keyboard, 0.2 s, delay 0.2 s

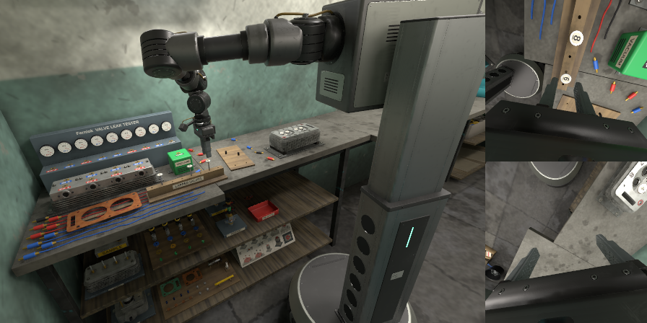R 574 238 1226, 0 100 0, -97 0 25, 110. L -174 412 908, 0 100 0, -48 1 88, 32. Base. Camera 1341, -3 45 89, 100 6 0

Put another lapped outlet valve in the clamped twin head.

L> f8 s1
